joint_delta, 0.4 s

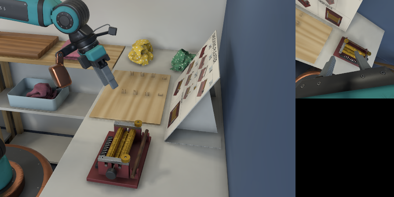R joints -9 -16 111 0 58 137, 593 83 221, 45 7 -89, 71 -63 31, 60. Camera 984 -684 688, -28 81 -52, 94 34 2

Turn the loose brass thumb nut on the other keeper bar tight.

done
